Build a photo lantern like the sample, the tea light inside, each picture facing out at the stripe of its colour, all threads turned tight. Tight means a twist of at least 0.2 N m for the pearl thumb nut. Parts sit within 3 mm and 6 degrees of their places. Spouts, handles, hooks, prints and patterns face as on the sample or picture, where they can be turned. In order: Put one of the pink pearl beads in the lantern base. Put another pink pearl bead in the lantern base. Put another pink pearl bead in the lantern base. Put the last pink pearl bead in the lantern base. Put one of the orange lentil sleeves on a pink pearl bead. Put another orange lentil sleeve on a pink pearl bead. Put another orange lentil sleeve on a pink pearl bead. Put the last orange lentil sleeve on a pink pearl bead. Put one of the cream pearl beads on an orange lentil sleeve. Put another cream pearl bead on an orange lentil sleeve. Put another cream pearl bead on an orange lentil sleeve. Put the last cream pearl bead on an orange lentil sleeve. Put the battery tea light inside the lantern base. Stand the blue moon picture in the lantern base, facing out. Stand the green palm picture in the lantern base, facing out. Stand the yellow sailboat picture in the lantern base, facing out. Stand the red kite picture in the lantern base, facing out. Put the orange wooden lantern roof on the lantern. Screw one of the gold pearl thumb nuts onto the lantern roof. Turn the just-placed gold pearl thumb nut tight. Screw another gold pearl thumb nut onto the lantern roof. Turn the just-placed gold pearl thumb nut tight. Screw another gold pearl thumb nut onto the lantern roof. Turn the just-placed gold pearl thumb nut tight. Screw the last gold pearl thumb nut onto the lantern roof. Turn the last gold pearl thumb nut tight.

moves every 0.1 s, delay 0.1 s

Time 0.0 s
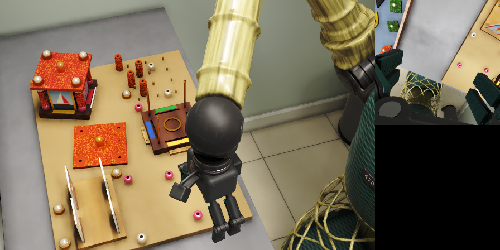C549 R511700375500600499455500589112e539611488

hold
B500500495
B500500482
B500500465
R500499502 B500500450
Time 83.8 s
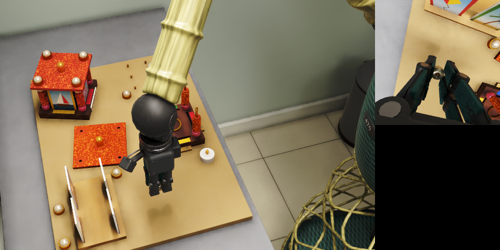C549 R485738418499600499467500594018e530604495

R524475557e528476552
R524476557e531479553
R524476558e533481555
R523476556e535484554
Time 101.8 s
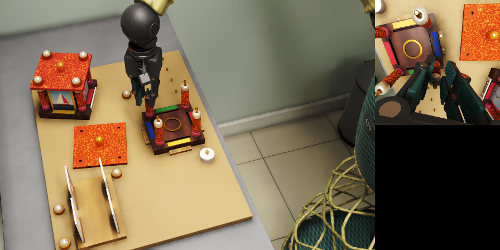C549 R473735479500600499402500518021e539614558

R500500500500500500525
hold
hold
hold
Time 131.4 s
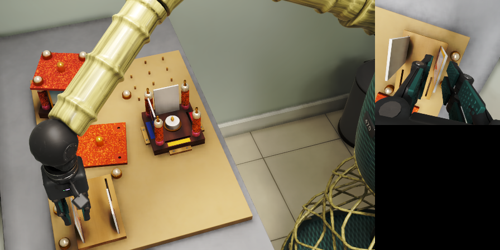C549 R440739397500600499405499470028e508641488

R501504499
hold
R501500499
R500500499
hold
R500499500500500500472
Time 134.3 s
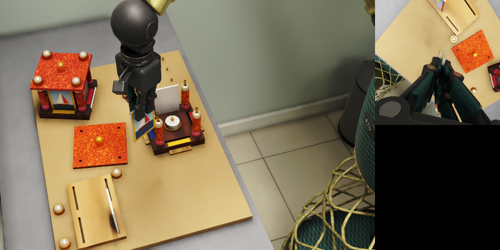C549 R477704443499600499430500572003e545593528

R536506543500530499500e537479519
R525519530501521499500e520489508
R513533517501512499500
R504544506
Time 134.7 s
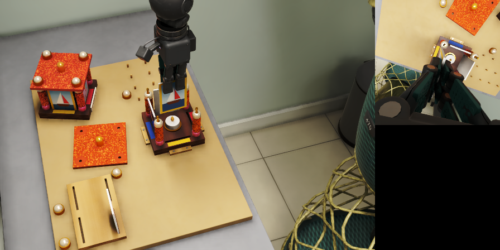C549 R492706461499600499466501594003e560585537

R501540501
R501526500
R501512500
R501504500
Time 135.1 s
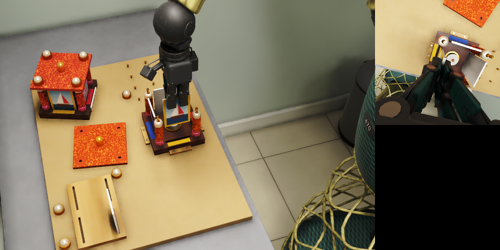C549 R493722462500600499470501595003e554587532

R500500499
hold
hold
hold
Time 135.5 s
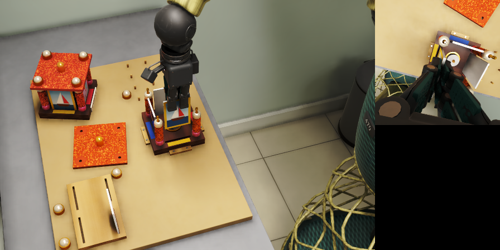C549 R493723462500600499469501595003e553587531

R501515500e492505497
R501530500500501501500e485509491
R500531499
R500522499
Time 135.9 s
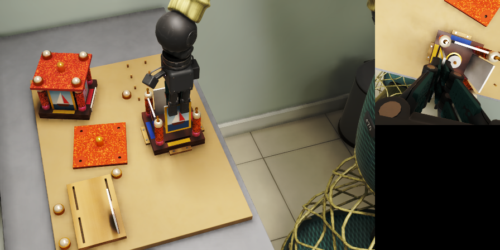C549 R494729462499600499470500595003e550589529

R501513500
R501507501
R500503500
hold
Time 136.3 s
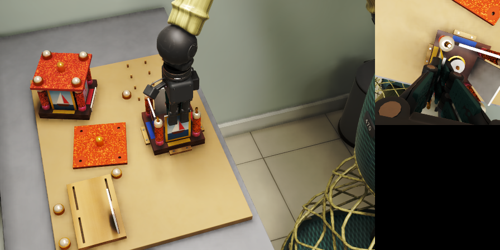C549 R493736462499600499470500595003e547591526

hold
hold
R500504500
R501508500
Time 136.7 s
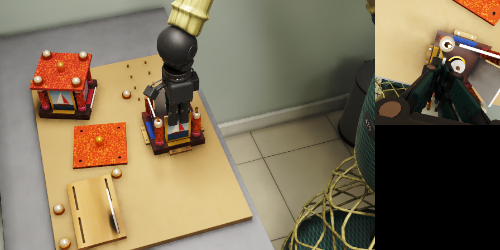C549 R493736462499600499470500595003e546591526

R501507500
R500502500
hold
hold
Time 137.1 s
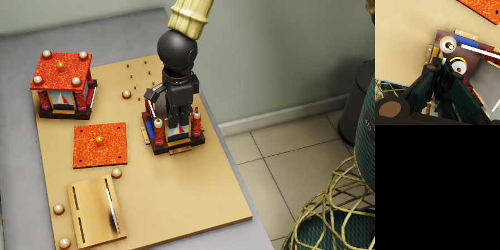C549 R494739462499600499470500595003e545592525

R500500499500500500522
hold
hold
hold
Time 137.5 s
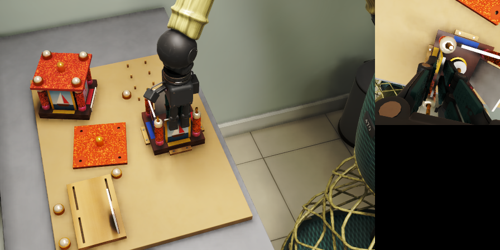C549 R493739462499600499470500595025e545592525

hold
R500498500
R500494500
R501483500
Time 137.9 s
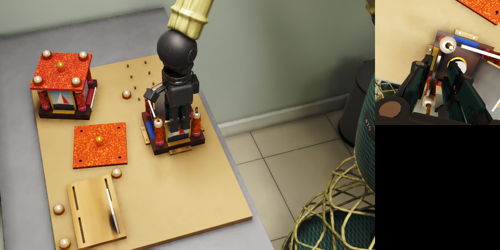C549 R493739462499600499470500595028e545592525

R500472499500499500500e514492514
R496468492500494500500e510495515
R490471483500487500500
R480481468500477500500
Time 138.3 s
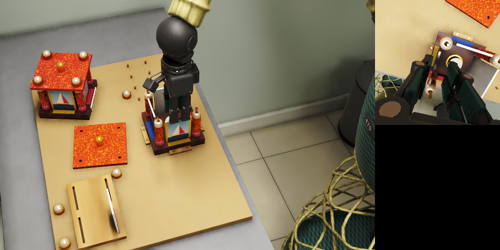C549 R493728461499600499467500594028e550590530

R473492455500467500500
R470502449500462500500e461532483
R469507448500460500500e458536479
R469510447500460500500e459538475
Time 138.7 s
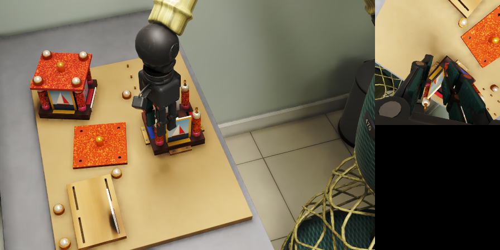C549 R483723444499600499429500571028e539598526

R469510447500460500500e462538471
R469511446500460501500e465539468
R469511446499460501500
R472510451499464501500
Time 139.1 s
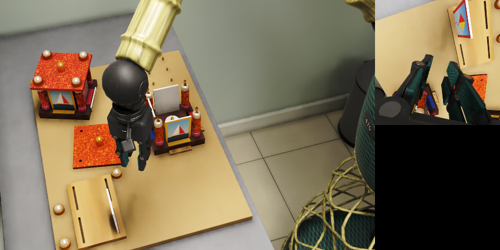C549 R469727421500600500402500519028e523614513

R476508458499469501500
R485505471499479501500
R492504484500488501500
R496501494500495501500
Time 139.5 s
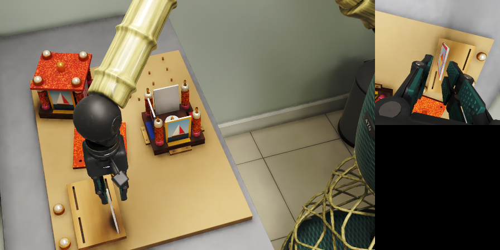C549 R459730404500600499403500474028e514627501

hold
hold
hold
R501512500e496508501
